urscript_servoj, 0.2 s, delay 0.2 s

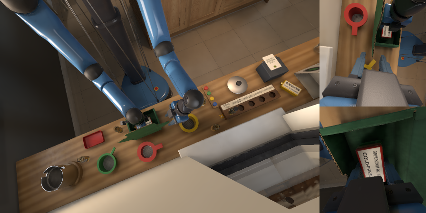R joints -21 21 71 0 -92 -69, 530 -40 847, 0 0 -100, 100 0 0, 55. L joints 0 31 81 29 -110 -83, 601 114 1010, -2 -45 -89, -100 6 -1, 38. Torso joints 758. Base. Camera 747 79 1741, -30 2 -95, 37 92 -10
servoj([-0.3727, 0.3687, 1.2348, 0.0000, -1.6053, -1.2027]) # right
rq_move(105) # right
servoj([-0.0006, 0.5336, 1.4075, 0.5048, -1.9188, -1.4523]) # left
rq_move(152) # left
set_torso([0.758])
set_base([0.000, 0.000, 0.0000])

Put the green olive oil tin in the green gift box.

servoj([-0.3717, 0.3683, 1.2285, 0.0004, -1.5975, -1.2037]) # right
rq_move(72) # right
servoj([-0.0007, 0.5330, 1.4086, 0.5051, -1.9193, -1.4519]) # left
set_base([0.000, 0.000, 0.0002])
